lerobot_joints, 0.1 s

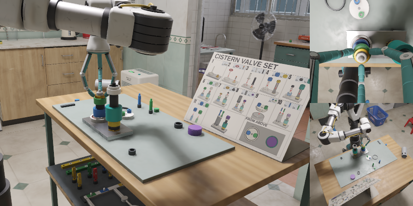R joints 79 51 -76 123 -95 98 18, 383 -140 932, 0 0 -100, -60 -80 0, 39, tips 0 -26 199, 22 14 199, -22 13 200. Torso joints 347. Base. Camera -204 -1025 1240, 66 68 -31, 72 -69 3
{"j1.pos": 79.3, "j2.pos": 50.5, "j3.pos": -76.3, "j4.pos": 122.6, "j5.pos": -95.3, "j6.pos": 97.7, "j7.pos": 17.9, "grip.pos": 22, "thumb_x.pos": 0.0, "thumb_y.pos": -26.0, "thumb_z.pos": 199.1, "index_x.pos": 22.1, "index_y.pos": 13.5, "index_z.pos": 199.4, "middle_x.pos": -22.1, "middle_y.pos": 13.1, "middle_z.pos": 199.6, "t1.pos": 346.6, "forward.pos": 0.0, "left.pos": 0.0, "turn_left.pos": 0.0}

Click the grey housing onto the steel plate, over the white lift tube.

{"j1.pos": 81.3, "j2.pos": 50.3, "j3.pos": -75.3, "j4.pos": 122.6, "j5.pos": -92.9, "j6.pos": 99.3, "j7.pos": 18.2, "grip.pos": 29, "thumb_x.pos": 0.0, "thumb_y.pos": -31.8, "thumb_z.pos": 199.0, "index_x.pos": 27.5, "index_y.pos": 16.2, "index_z.pos": 199.5, "middle_x.pos": -27.6, "middle_y.pos": 16.8, "middle_z.pos": 199.7, "t1.pos": 346.8, "forward.pos": 0.1, "left.pos": 0.0, "turn_left.pos": 0.0}
